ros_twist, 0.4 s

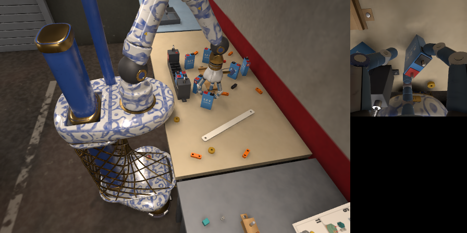R 413 43 942, 0 0 -100, -54 -84 0, 54, tips 0 -30 145, 35 16 146, -33 16 146. Base. Camera 80 -659 1607, 15 64 -75, 98 -19 3

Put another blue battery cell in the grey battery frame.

twist: {linear: {x: -0.012, y: 0.024, z: 0.157}, angular: {x: -0.01, y: -0.01, z: 0.06}}
gripper: {position: 0.039}
thumb: {thumb_x: 0.000, thumb_y: 0.000, thumb_z: 0.000}
index: {index_x: 0.000, index_y: 0.000, index_z: 0.000}
middle: {middle_x: 0.000, middle_y: 0.000, middle_z: 0.000}
cmd_vel: {linear: {x: 0.000, y: 0.000}, angular: {z: 0.000}}
